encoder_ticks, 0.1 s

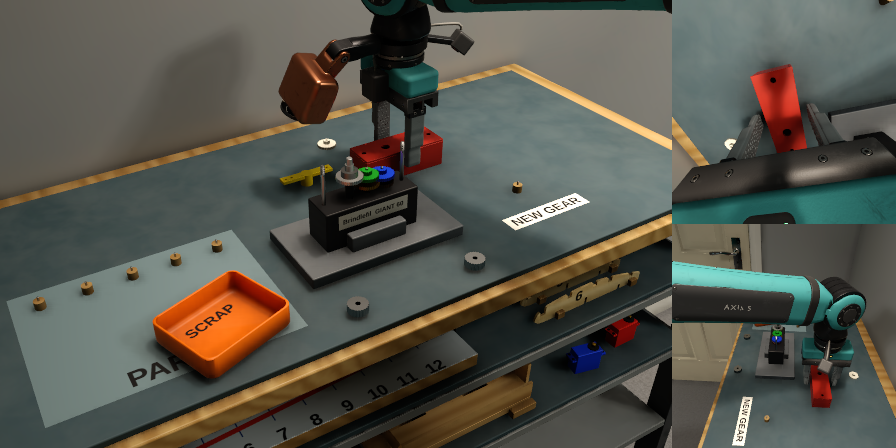R joints -23 16 85 0 78 -70, 760 292 45, 0 0 -100, -100 -5 0, 62. Camera 6 755 520, 74 -36 -56, -45 -89 -2
1790,2232,3021,2046,2939,1253,62

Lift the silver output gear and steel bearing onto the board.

1789,2228,2986,2046,2977,1253,62
